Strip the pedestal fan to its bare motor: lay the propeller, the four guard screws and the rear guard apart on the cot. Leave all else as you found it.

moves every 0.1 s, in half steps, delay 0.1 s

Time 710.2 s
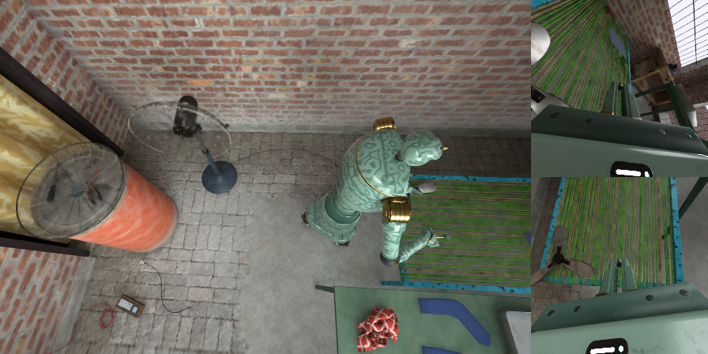C566 R757892310566574512518500402009e656839274 L769911392591524467491432427009e689847451

R501506458501510498500 L483488448523518502500
R499508450500512497500 L480486439528522503500
R501508451500512497500e487500498 L480484439529522504500
R501508451500514497500 L482484440528522506500
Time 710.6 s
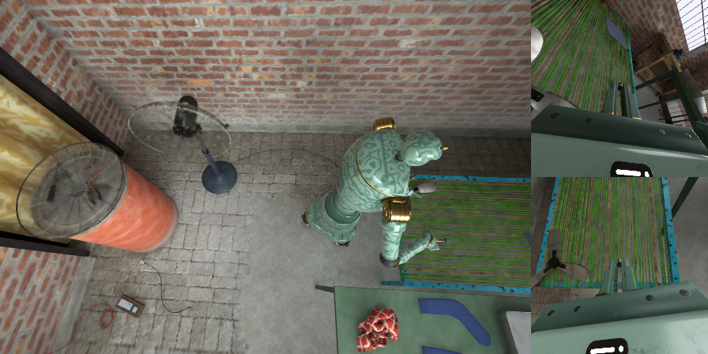C566 R757893301568573507511500401009e653838272 L766909382586532460483445418009e691846452

R501508451500514497500 L480486439528524506500
R499508450500514497500 L480486439528524503500
R499508450500512497500 L481486441528522503500
R501506451500512497500 L481486441529522504500e540478475
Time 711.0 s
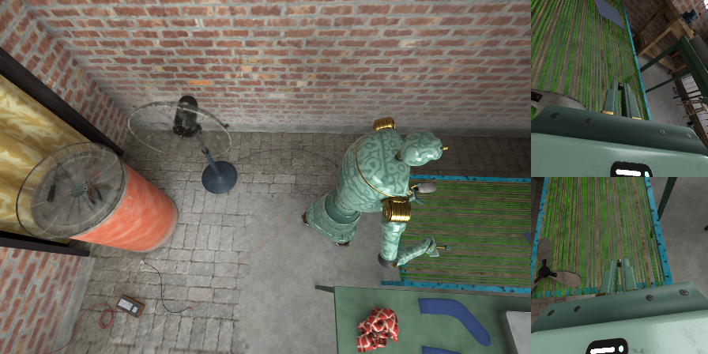C566 R757895291569572500500500400009e652837271 L762906368578543454470462413009e696843449

R501506451500514497500 L481486441529524504500
R501508451498514499500 L481488441529524504500
R501508451498514499500 L481488441529522504500
R501506451500512497500e496504505 L481486444529522504500
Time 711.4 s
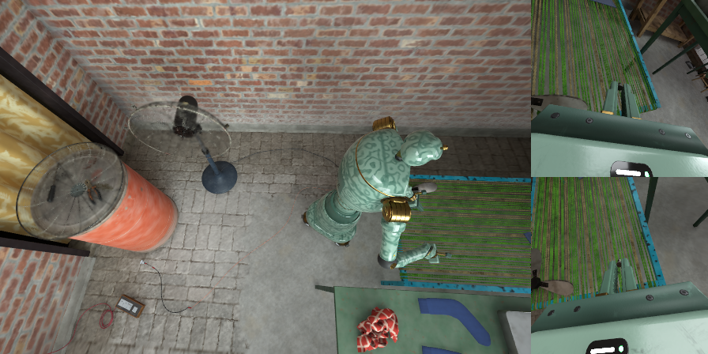C566 R758897280570571493491500400009e651837271 L758903355569555453456480413009e704838441

R500508453500512497500e496504505 L481486444529522504500
R500508453500514497500e499502502 L481486444528522506500
R500506456500512497500e502502501 L482486447526520504500
R501504471501508498500 L489490467516512502500
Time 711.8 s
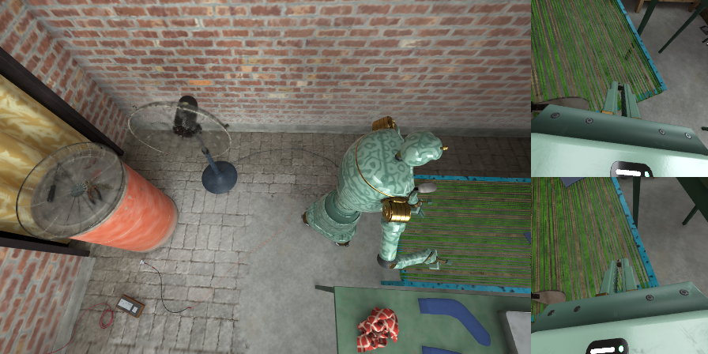C566 R758899269570570486481500402009e651838271 L754900343559567455442497419009e711831430

R498502489500504500500 L495496489
hold
hold
hold
